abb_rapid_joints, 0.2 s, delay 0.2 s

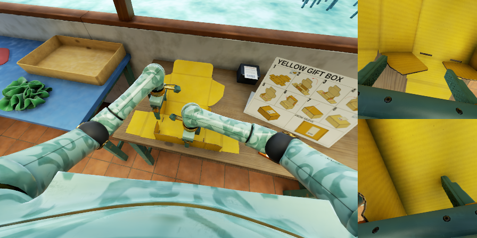R joints 49 13 -78 87 77 -105 22, 385 -18 14, 1 0 -100, 99 -13 1, 87. L joints 43 12 -39 81 78 -129 -14, 500 132 87, 3 -1 -100, -99 11 -3, 109. Torso joints 378. Base. Head 6 59. Camera 117 6 620, 52 5 -85, 10 -100 0
T_ROB_R: MoveAbsJ [48.7,12.6,-78.4,87.0,77.4,-104.8,21.6], vmax, fine, tool0;
T_ROB_R: g_MoveTo 86.7;
T_ROB_L: MoveAbsJ [42.5,12.5,-38.8,81.5,78.2,-129.1,-13.7], vmax, fine, tool0;
T_ROB_L: g_MoveTo 109.0;
Set_torso [378.5];
Set_base [0.0,0.0,0.0];
Set_head [5.5,58.7];

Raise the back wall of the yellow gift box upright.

T_ROB_R: MoveAbsJ [48.2,11.6,-77.9,82.7,79.2,-103.3,18.1], vmax, fine, tool0;
T_ROB_R: g_MoveTo 86.2;
T_ROB_L: MoveAbsJ [39.8,16.2,-40.6,90.1,91.2,-140.4,-0.6], vmax, fine, tool0;
T_ROB_L: g_MoveTo 107.6;
Set_torso [377.3];
